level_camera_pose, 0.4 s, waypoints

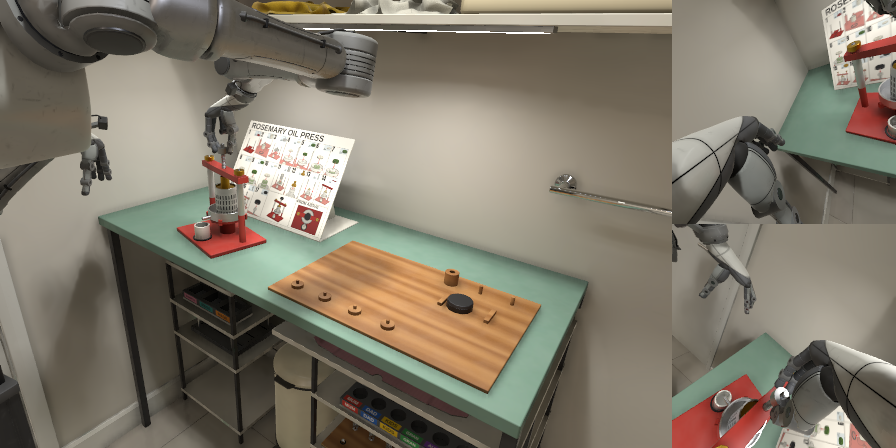R -287 270 1142, 0 100 0, -87 0 49, 24, tips 15 30 134, 26 70 135, 7 70 135, -11 43 69. L -570 338 1030, 0 100 0, 17 0 -99, 104, tips 9 10 133, 25 -112 135, 6 -113 135, -11 -113 131. Base. Camera 1370, 1 38 92, 100 -3 0
R428567536500600500413500549024t500500500i500500500m500500500r500500500 L358585507500600500517500401104t500500500i500500500m500500500r500500500 B500500500

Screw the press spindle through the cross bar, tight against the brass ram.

R428568535500600499455501589004t502521493i498490497m499492496r500500498 L358584507
